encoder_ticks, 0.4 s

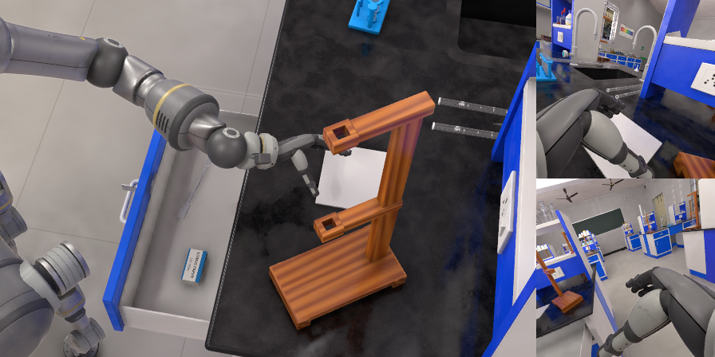R joints 11 18 7 140 -121 73 -135, 462 -103 409, 9 88 -47, 99 -3 14, 81, tips 13 -10 103, 18 89 104, 3 90 105, -11 90 102, -24 88 86. L joints 14 47 1 88 164 55 -49, 590 607 278, 82 22 -53, 15 -98 -16, 81, tips 13 10 103, 18 -89 104, 3 -90 105, -11 -90 102, -24 -88 86. Torso joints 260. Camera 1129 -77 1693, -37 36 -86, 69 72 0
2174,2248,2127,3636,671,2878,517,81,13,-10,103,18,89,104,3,90,105,-11,90,102,-24,88,86,2210,2585,2063,3047,3914,2678,1495,81,13,10,103,18,-89,104,3,-90,105,-11,-90,102,-24,-88,86,260

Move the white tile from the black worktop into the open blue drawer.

2174,2248,2127,3635,671,2878,517,81,13,-10,103,18,89,104,3,90,105,-11,90,102,-24,88,86,2217,2561,2085,3042,3909,2686,1462,81,13,10,103,18,-89,104,3,-89,105,-11,-90,102,-24,-88,86,260
